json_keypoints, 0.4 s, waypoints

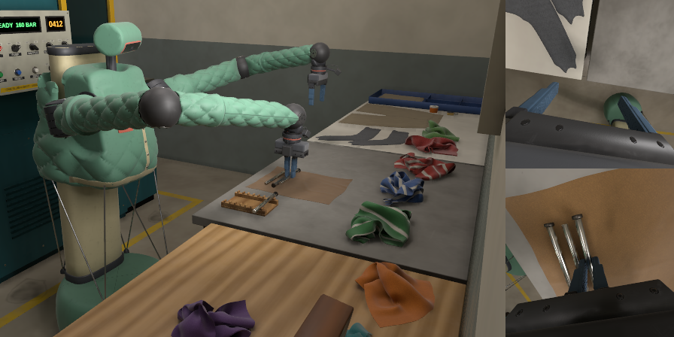R 787 119 829, -1 0 -100, 100 4 -1, 11. L 652 646 996, 0 0 -100, 0 -100 0, 110. Base. Camera 1479 -1346 1393, -47 82 -32, 86 51 2
{"right": {"points": [787.7, 119.0, 949.2, 771.4, 118.5, 829.3, 802.6, 119.7, 829.1]}, "left": {"points": [652.4, 645.7, 1115.8, 652.2, 580.7, 995.8, 652.2, 710.7, 995.8]}, "base": [0.0, 0.0, 0.000]}

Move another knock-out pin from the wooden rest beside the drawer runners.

{"right": {"points": [787.6, 118.7, 937.6, 773.5, 118.3, 817.7, 800.8, 119.4, 817.6]}, "left": {"points": [652.0, 645.8, 1116.0, 651.9, 580.9, 996.0, 651.8, 710.9, 996.0]}}
